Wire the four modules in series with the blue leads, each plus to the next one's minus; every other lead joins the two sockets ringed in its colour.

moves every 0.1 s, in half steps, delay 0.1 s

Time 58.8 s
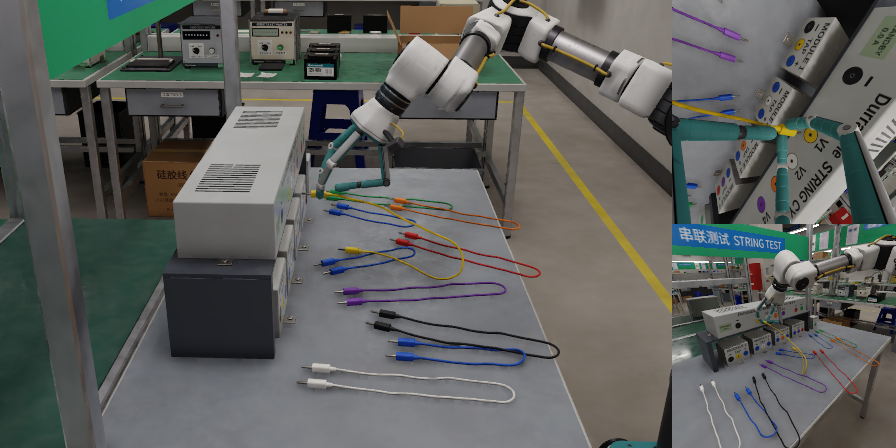C523 R493623571443582502418443503012t500484668i510503696m489503696e590556643

R472496497
R472496497500500496500
R476494497
R480494500
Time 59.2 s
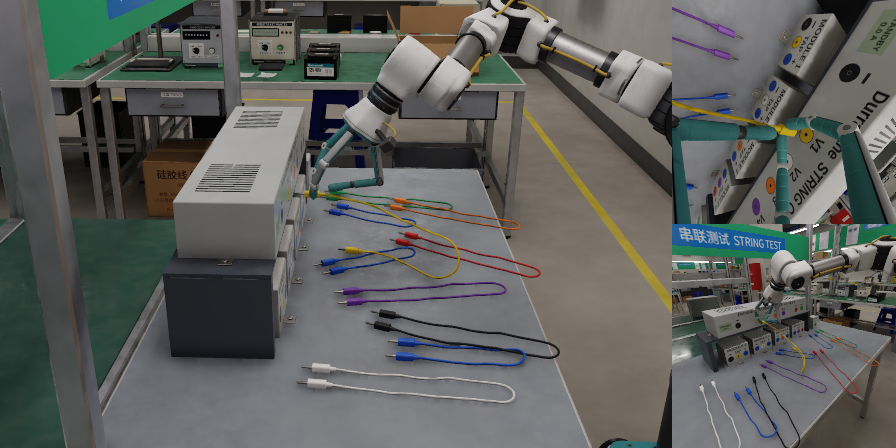C523 R489623571444583502417444503012t500484668i510503696m489503696e588556640

R482496500
R484498498
hold
R494498497
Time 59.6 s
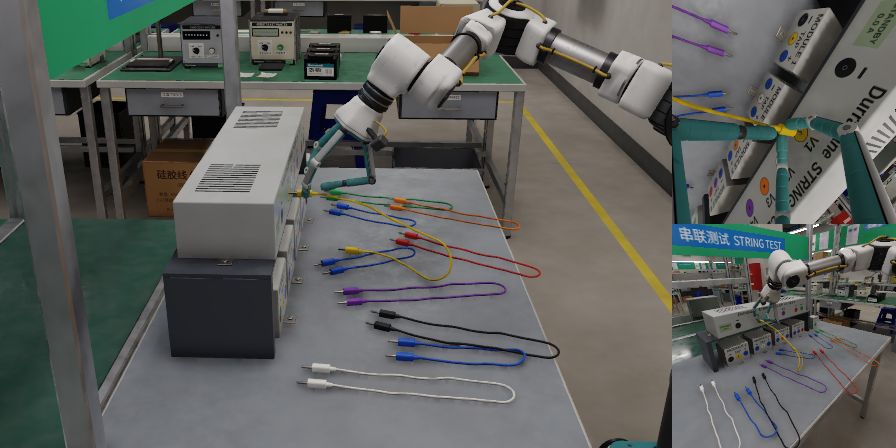C523 R486623571445583502417445503012t500484668i510502696m490502696e587557638

hold
hold
hold
Ri483494494m518494494
Ri474490488m526491488
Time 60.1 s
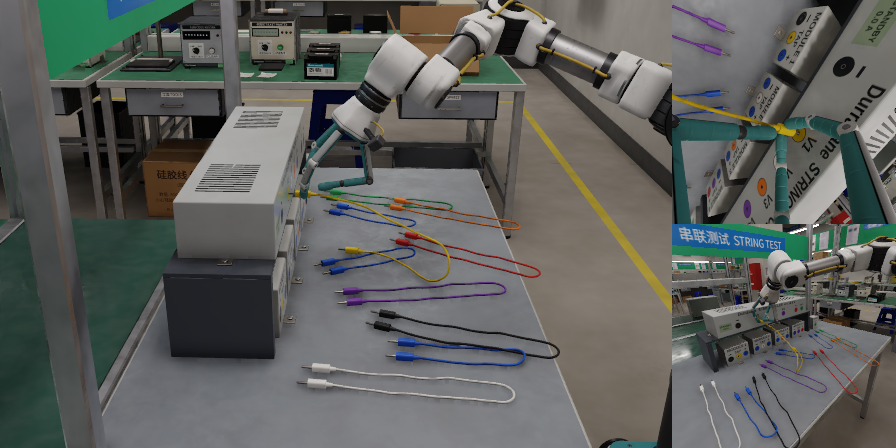C523 R486623571445583502417445503011t500484668i510501696m490501696e587557638

Ri474491488
Ri474495489m525495489
Ri475498489m525497489
hold
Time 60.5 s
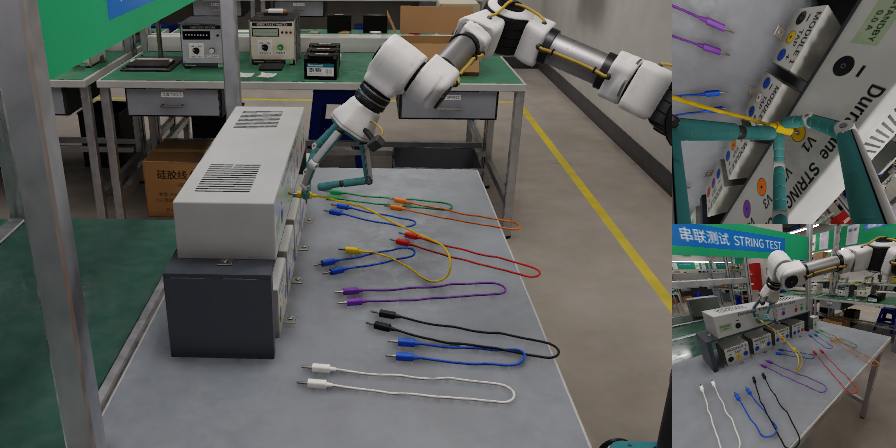C523 R485623571445583502417444503011t500484668i509497695m490497695e587557638

hold
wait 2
R496494500
R490492499
R482490500
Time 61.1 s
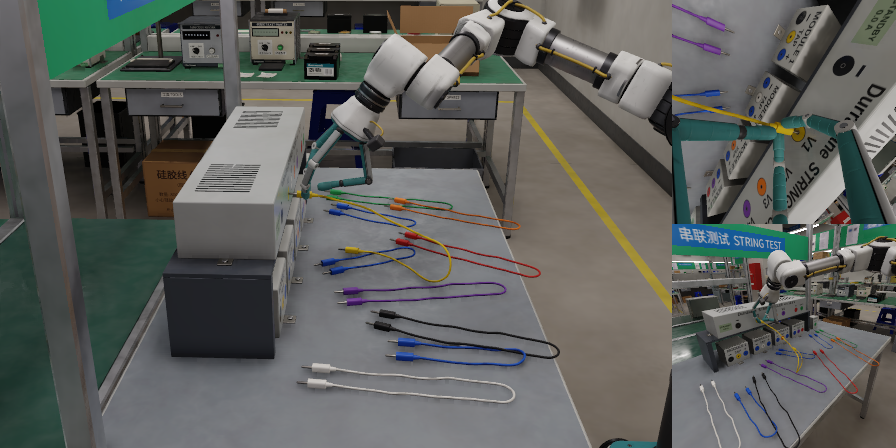C523 R485622571445583502417444503011t500484668i509497695m490497695e586557638

R474492499
R466492500e492502483
R462492500
R470494499
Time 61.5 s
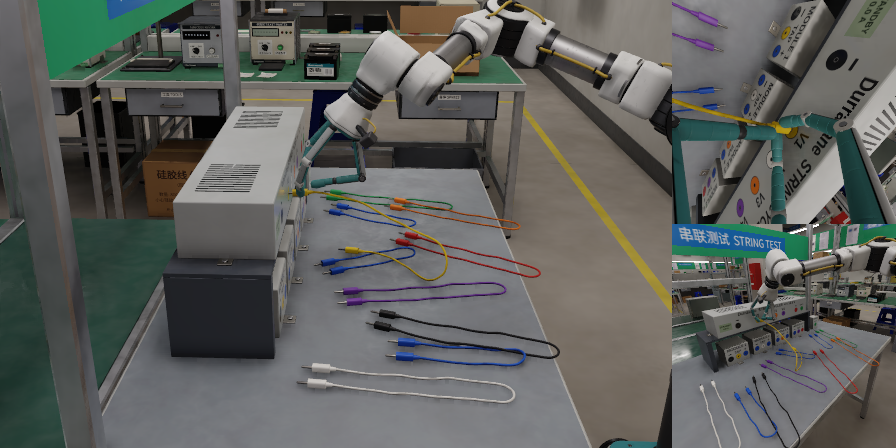C523 R481621571445584502417445503015t500484668i509491692m490491693e585557636

hold
hold
hold
hold
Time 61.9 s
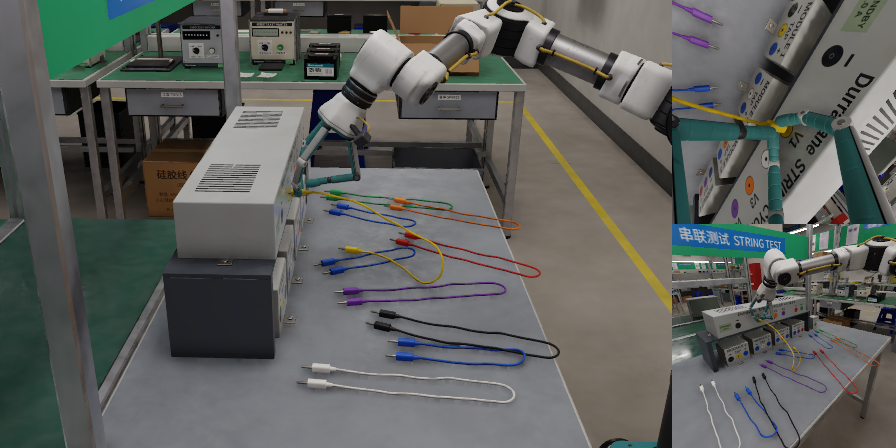C523 R480621571445584502416445503018t500484668i509489691m490488692e585557634

hold
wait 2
R504500498
R514502498
R516502498
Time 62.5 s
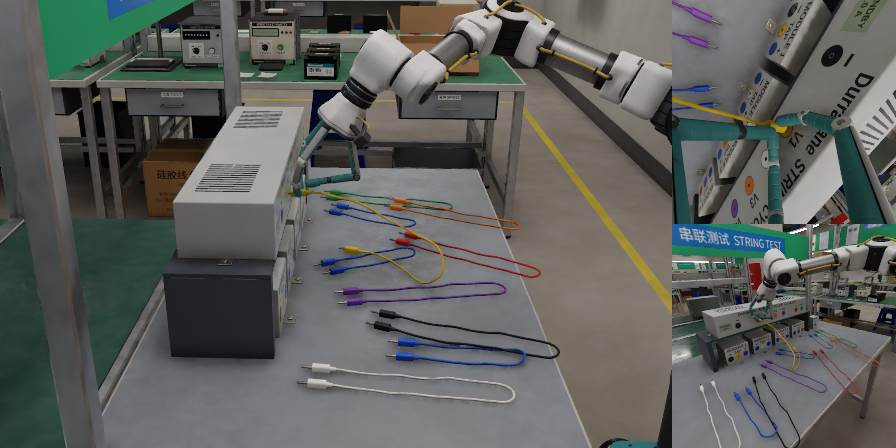C523 R480621571445583502417445503016t500484668i509490692m490490692e585557635

hold
hold
hold
hold
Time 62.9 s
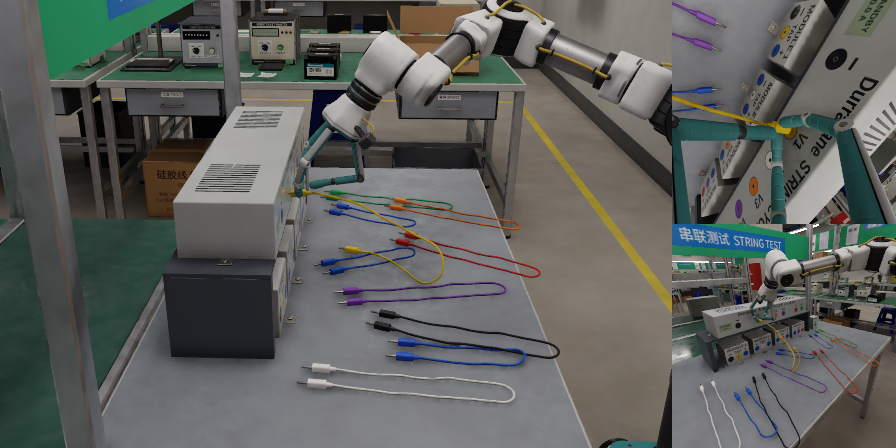C523 R482622571445583502417445503012t500484668i509495694m490494694e585557636

Ri516509501m484509501
Ri515508501m485508501
Ri516508501m484508501
Ri509508503m491508503
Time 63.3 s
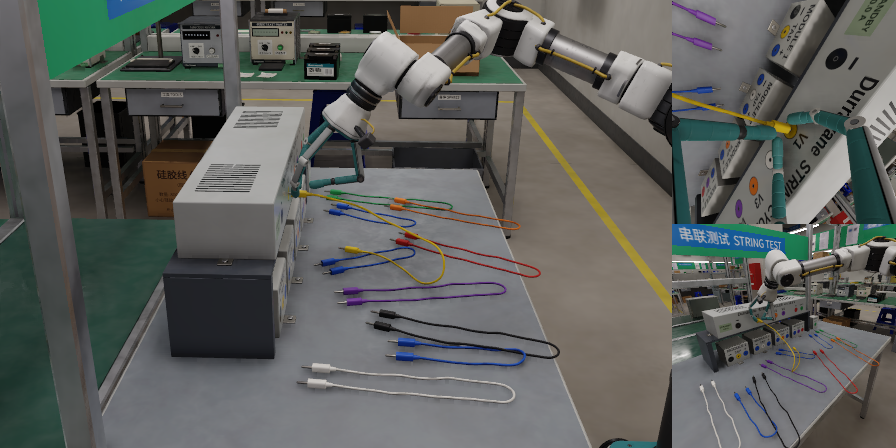C523 R481622571445583502417445503031t500484668i524503694m475502695e585557636

Ri499506504m502506504
Ri494505504m507505504
R502498498i492502502m508502502
Ri493501501m505501501
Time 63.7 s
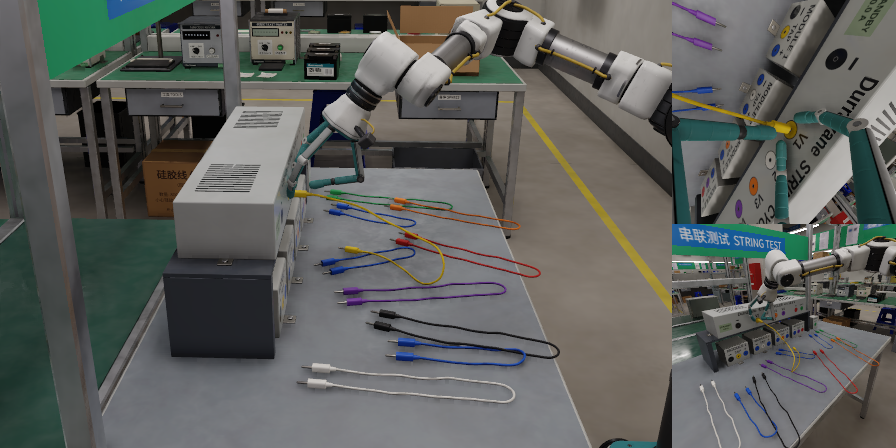C523 R482622571445583502417445503026t500484668i519509699m481508699e585557636

Ri493502501m506502501
Ri493502502m506503501
Ri495503502m505504501
Ri500504501m502504501
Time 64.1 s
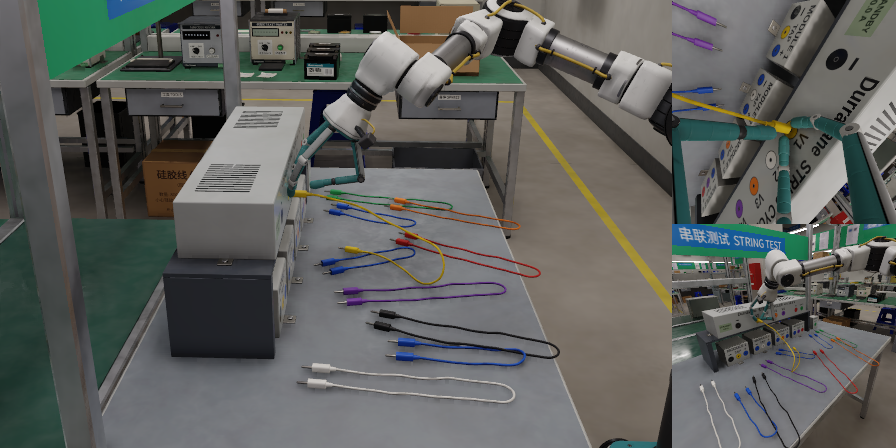C523 R482622571445583502417445503019t500484668i513509700m486509700e585557636

Ri505504499m497505500
Ri510505498m494505500
R502498498i506500498m494502499
R519502496500500502500i507500499m492501499
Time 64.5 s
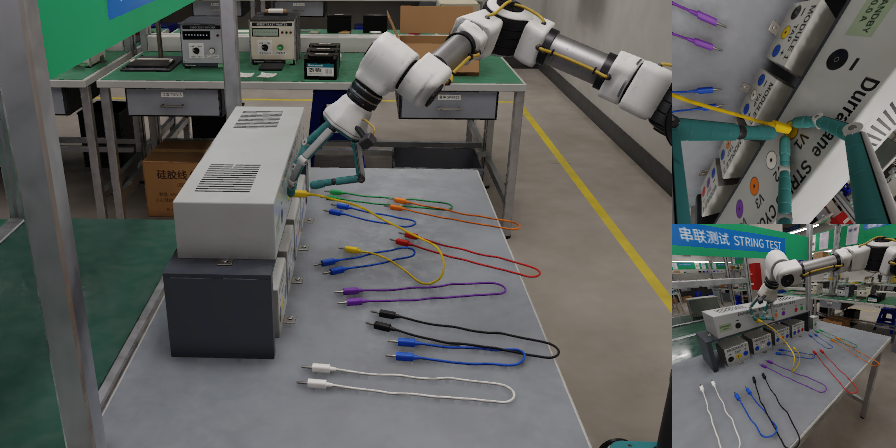C523 R482622571445583502417445503025t500484668i519510698m484510699e586557636

R535506496500500504500i504499501m492501500
R547510495i500500501m497500501
R545506497500500504500i496500501m503499501e513502526
R530504497m505499501e508498515
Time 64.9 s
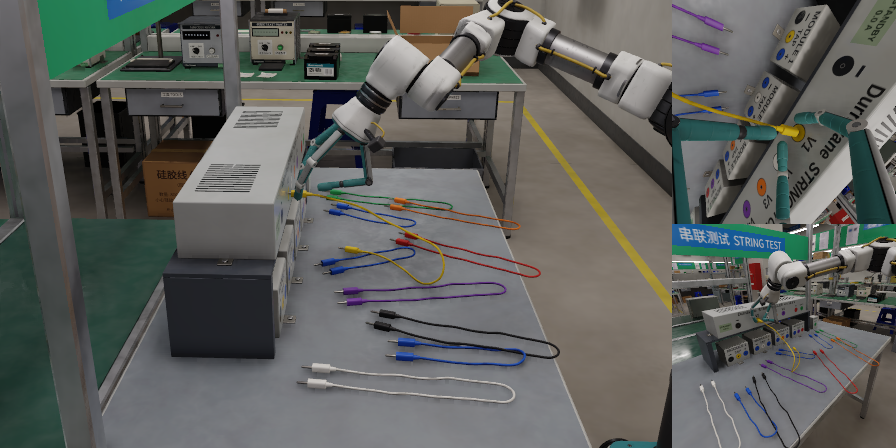C523 R487623571443582502418443503029t500484668i520510699m478510699e587557640

R516502498
Rm502500500
hold
hold
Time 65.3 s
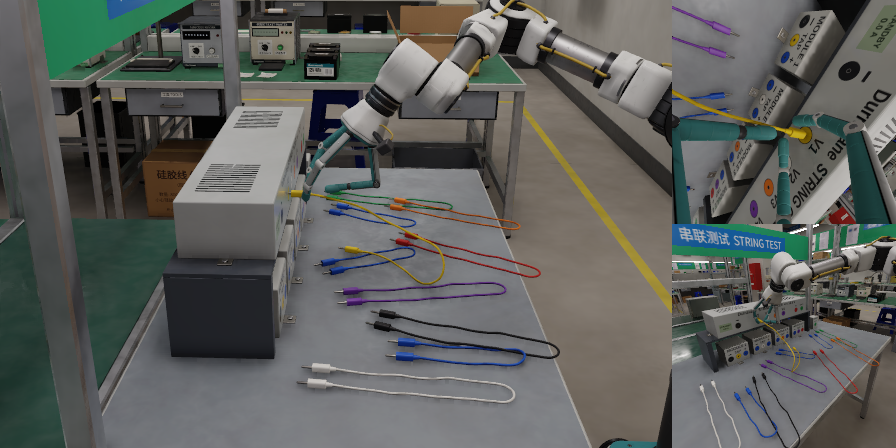C523 R489624571443582502418443503025t500484668i518509699m482510699e588556641

Ri491496499m509495498
Ri488494496m512494496
Ri488494496m512494496
Ri489493495m512494495
Ri489494495m511494495
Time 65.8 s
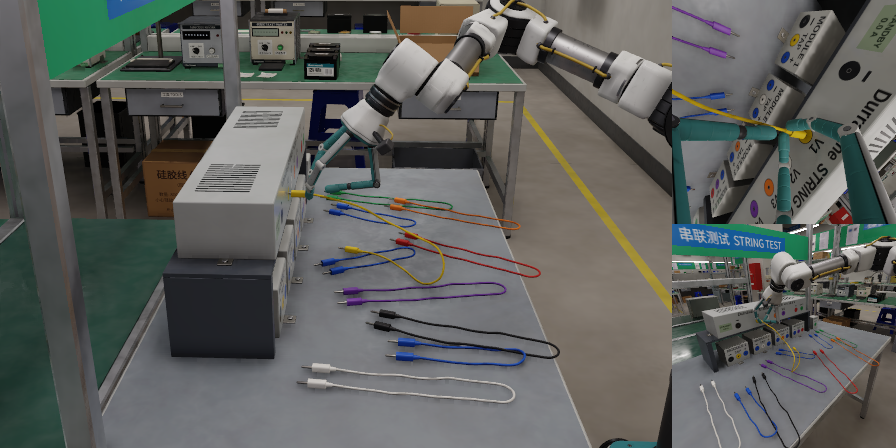C523 R489624571443582502418443503009t500484668i508503696m493503696e588556641

Ri489495495
Rm510496496
Ri489497496m510497496
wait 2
R496494498
R490492499
R482488500
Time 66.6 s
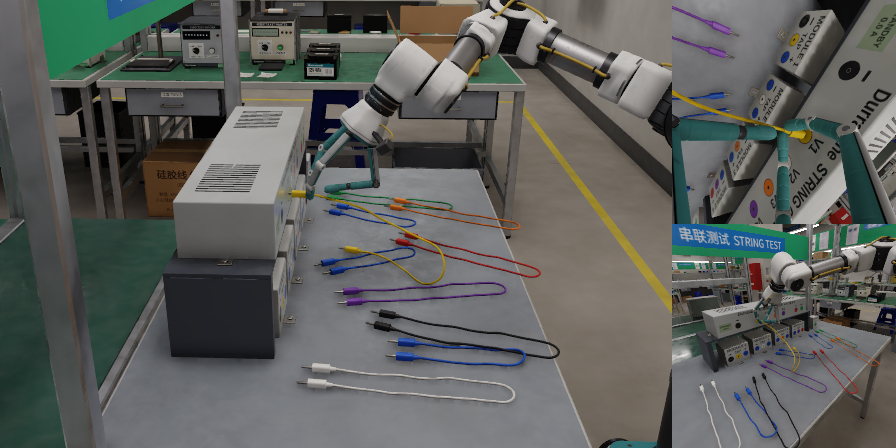C523 R488623571443582502418443503008t500484668i507501695m492501696e588556640

R476488499
R470488501
R466490500
R462490500i490506499m510506499
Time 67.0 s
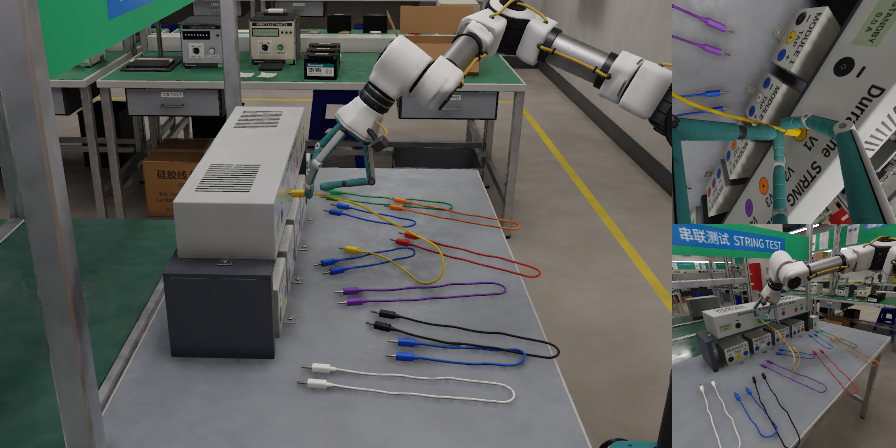C523 R486622571443582502418443503011t500484668i507493693m492493693e587557639

R462490500i494508501m506509501
R466490502i492508500m508508500
hold
hold
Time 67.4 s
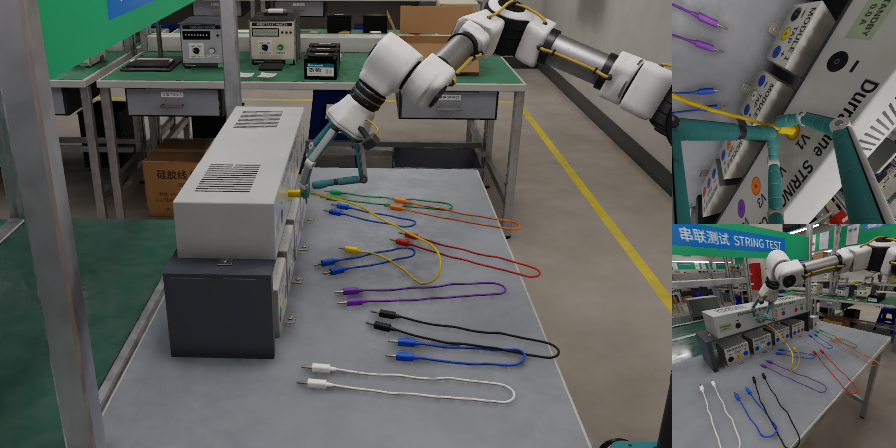C523 R482622571444583502417444503020t500484668i508486691m492486691e586557637

hold
hold
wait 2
R498498500
R512502499
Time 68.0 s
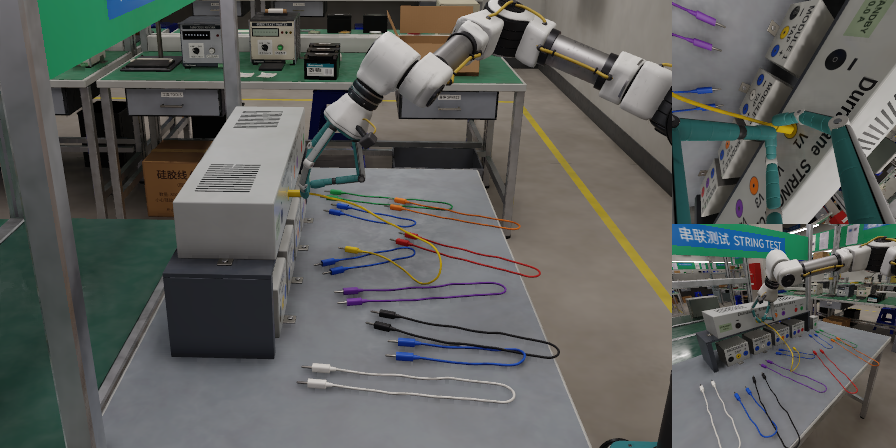C523 R482621571444583502417444503021t500484668i508484691m492484691e585557637

R524504499e510496517
R530506497
R525504497i491507499
Ri490501497m510501497
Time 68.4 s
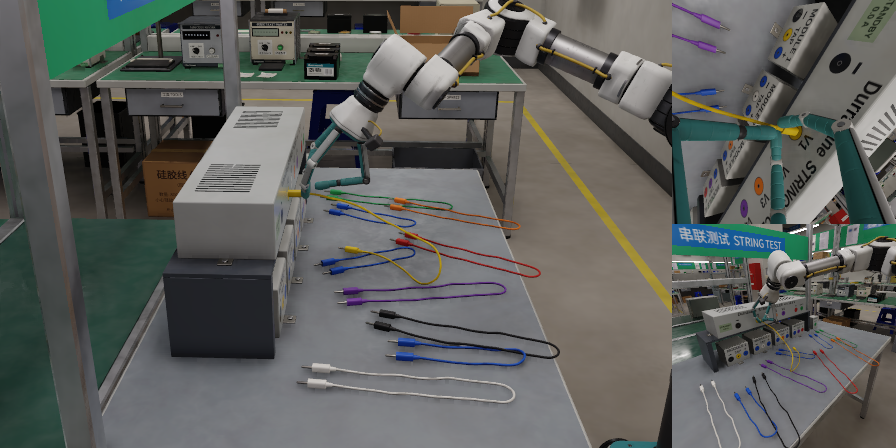C523 R485622571443582502418443503009t500484668i507497695m492497695e587556639

Ri490496496m510496496
R506498499i491497496m509497496
Ri492499497m508499497
Ri492500498m508500498
Ri505503499m495503499
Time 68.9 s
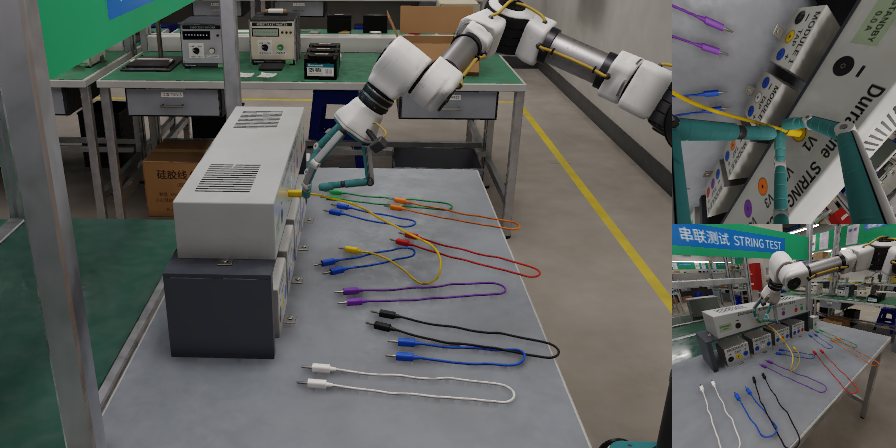C523 R486623571443582502418443503008t500484668i508499695m492499695e587556640

Rm495502499
Ri506501498m494501498
Ri508505501m492505501
Ri506507503m494507503
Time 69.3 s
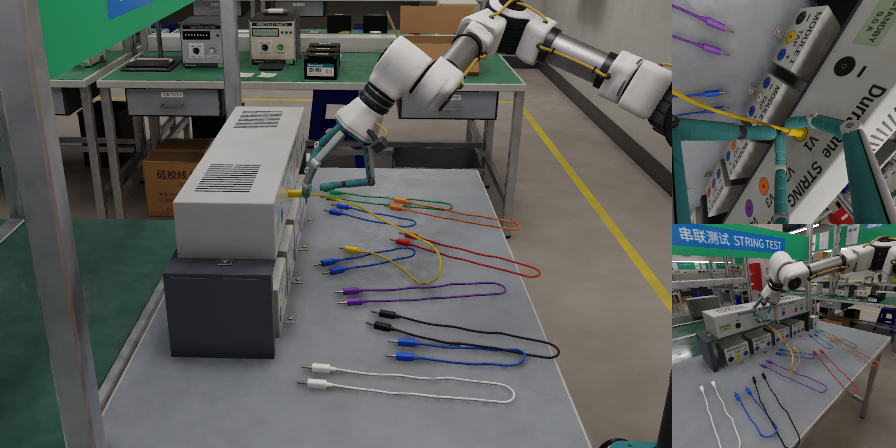C523 R486623571443582502418443503017t500484668i514502694m486502694e588556640

Ri501506503m499506503
Ri498503502m502503502
Ri499502502m501502502
Ri501502502m499502502
